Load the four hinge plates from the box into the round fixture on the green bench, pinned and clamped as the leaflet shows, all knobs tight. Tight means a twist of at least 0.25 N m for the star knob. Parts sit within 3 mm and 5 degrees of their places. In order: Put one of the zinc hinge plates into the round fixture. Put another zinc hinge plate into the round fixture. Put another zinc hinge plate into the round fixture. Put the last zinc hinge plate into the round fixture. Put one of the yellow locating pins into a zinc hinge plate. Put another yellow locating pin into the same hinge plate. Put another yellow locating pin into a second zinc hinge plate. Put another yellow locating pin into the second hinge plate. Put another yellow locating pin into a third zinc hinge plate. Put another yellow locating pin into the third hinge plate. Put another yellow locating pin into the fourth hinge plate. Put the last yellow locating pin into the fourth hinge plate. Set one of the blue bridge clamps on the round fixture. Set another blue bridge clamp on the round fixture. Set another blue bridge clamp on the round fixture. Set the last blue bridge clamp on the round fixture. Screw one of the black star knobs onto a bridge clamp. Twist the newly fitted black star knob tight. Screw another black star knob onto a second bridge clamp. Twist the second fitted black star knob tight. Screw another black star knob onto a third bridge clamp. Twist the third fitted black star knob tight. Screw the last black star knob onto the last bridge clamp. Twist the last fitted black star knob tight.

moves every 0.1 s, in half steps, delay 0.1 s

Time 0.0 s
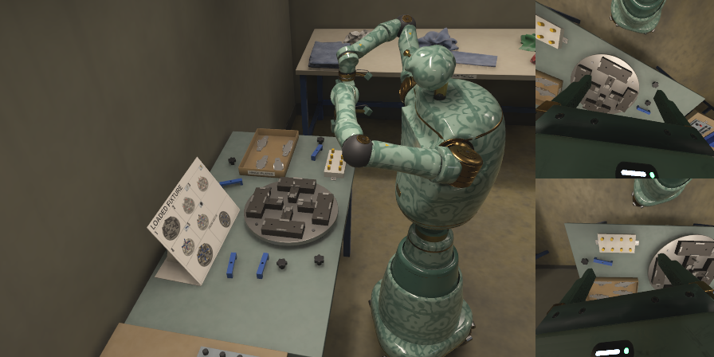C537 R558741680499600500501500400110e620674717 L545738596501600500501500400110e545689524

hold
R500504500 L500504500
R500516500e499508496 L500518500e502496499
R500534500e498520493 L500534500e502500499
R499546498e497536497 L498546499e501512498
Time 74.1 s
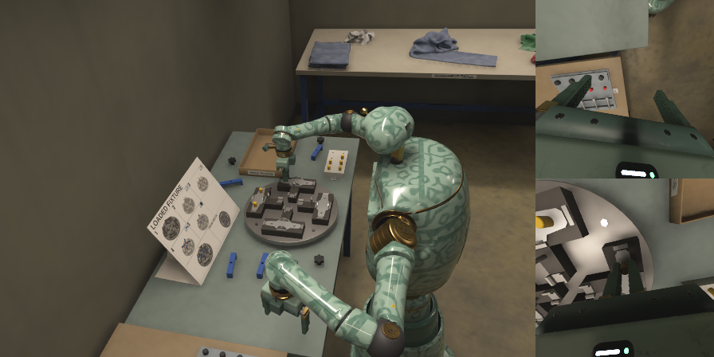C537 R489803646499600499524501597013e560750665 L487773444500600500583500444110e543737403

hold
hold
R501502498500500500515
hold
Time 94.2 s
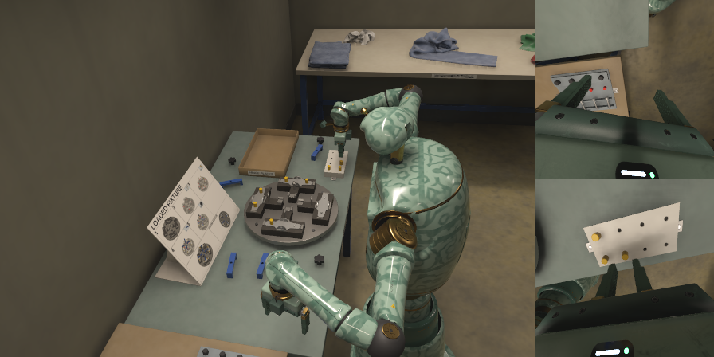C537 R552803685500600500524500597028e620729669 L487773444500600500583500444110e543737403

hold
hold
hold
R501500498
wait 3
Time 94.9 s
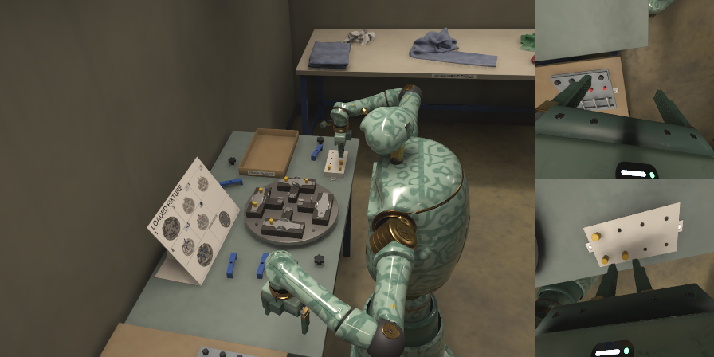C537 R552804685500600500524500597028e620729669 L487773444500600500583500444110e543737403

R500514500
R499532502
R499544502
R500548500
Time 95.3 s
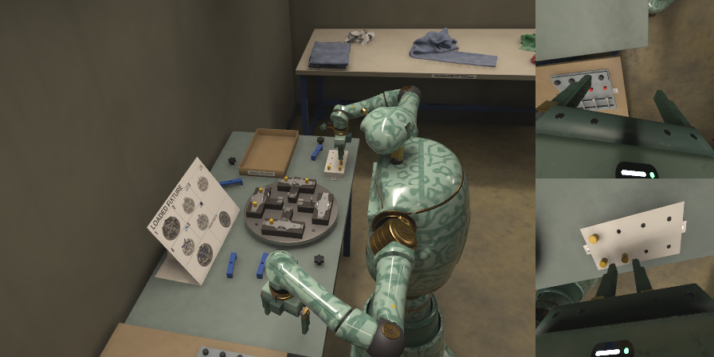C537 R552808685500600500524500597028e619729670 L487773444500600500583500444110e543737403

R500542500
R502532501
R502516499
hold
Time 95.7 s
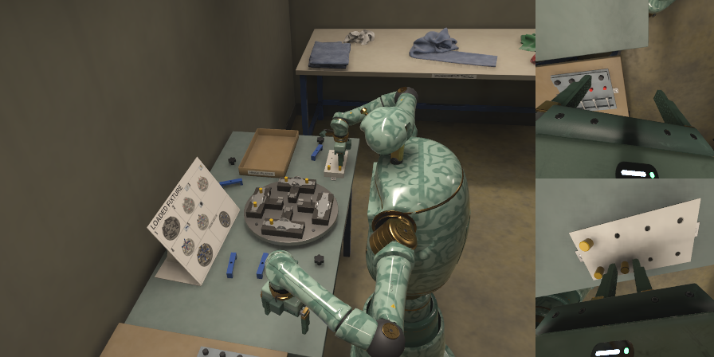C537 R552817686500600500524500597028e616731671 L487773444500600500583500444110e543737403

R500500500
R500500500500500500472
hold
hold
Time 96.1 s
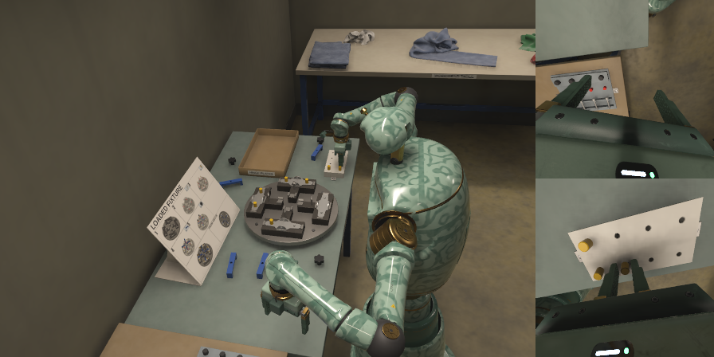C537 R552817685500600500524500597013e616732671 L487773444500600500583500444110e543737403

hold
R500494500
R500472500e511500497
R497446495
R485430473
